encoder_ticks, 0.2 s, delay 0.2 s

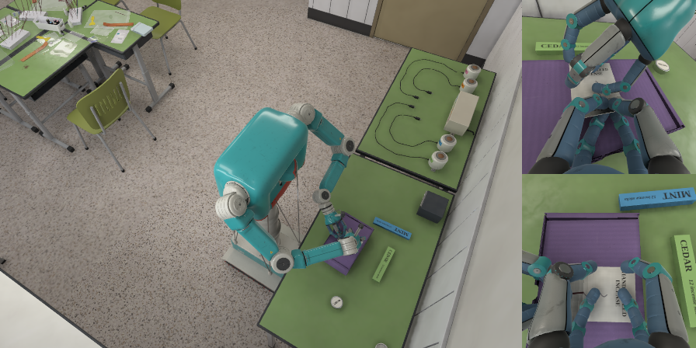R joints 47 12 -46 69 65 -66 92, 490 29 874, 4 57 -82, 67 -62 -40, 42, tips 0 -30 124, 29 0 123, 0 26 122, -27 0 122. L joints 39 28 -81 107 163 61 50, 427 14 873, 76 -40 -51, 17 -64 75, 2, tips 0 8 122, 9 0 122, 0 -7 123, -8 0 123. Torso joints 538. Base. Camera 523 -735 2501, -32 44 -84, 84 54 -4
2580,2188,1530,2829,2782,1300,3090,42,0,-30,124,29,0,123,0,26,122,-27,0,122,2488,2365,1128,3265,3902,2739,2618,2,0,8,122,9,0,122,0,-7,123,-8,0,123,538,0,0,2048

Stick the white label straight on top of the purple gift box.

2578,2186,1529,2823,2783,1303,3086,47,0,-30,124,29,0,123,0,31,124,-32,0,123,2492,2367,1130,3272,3908,2742,2614,18,0,16,122,16,0,122,0,-18,122,-18,0,122,538,0,0,2048
